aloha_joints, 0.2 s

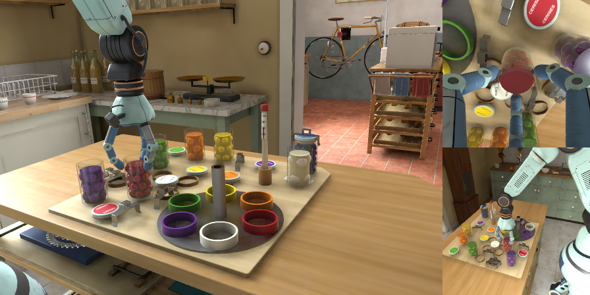R joints -8 21 118 -1 36 -71, 419 62 100, 0 0 -100, 17 98 0, 51, tips 0 -34 146, 31 18 146, -27 15 146. Torso joints 318. Base. Camera -143 -511 366, 81 51 -30, 52 -85 -4
[-0.144, 0.370, 2.064, -0.011, 0.633, -1.243, 0.36, 0.000, -0.034, 0.146, 0.031, 0.018, 0.146, -0.027, 0.015, 0.146, 0.318, 0.000, 0.000, 0.000]

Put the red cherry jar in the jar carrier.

[-0.122, 0.288, 2.078, -0.006, 0.700, -1.269, 0.26, 0.000, -0.022, 0.143, 0.014, 0.008, 0.141, -0.011, 0.006, 0.140, 0.318, 0.000, 0.000, 0.000]
